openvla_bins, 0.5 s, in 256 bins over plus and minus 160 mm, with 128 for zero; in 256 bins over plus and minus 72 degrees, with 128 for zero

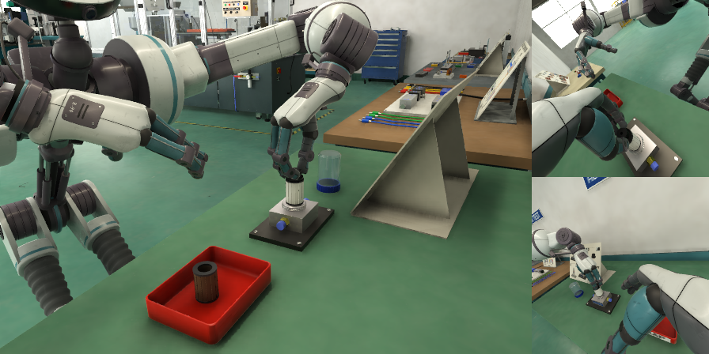R -169 -31 604, 23 39 89, 96 9 -28, 119, tips 22 -14 152, 30 130 154, 6 130 154. L 58 -19 766, 2 93 36, 74 -25 63, 16, tips 22 -39 153, 34 -78 155, 9 -74 153. Camera 393, -2 -93 -37

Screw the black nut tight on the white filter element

128 128 128 128 128 128 255 128 128 128 128 128 128 128 128 128 128 128 128 128 127 128 44 126 138 129 128 122 129 128 124 128
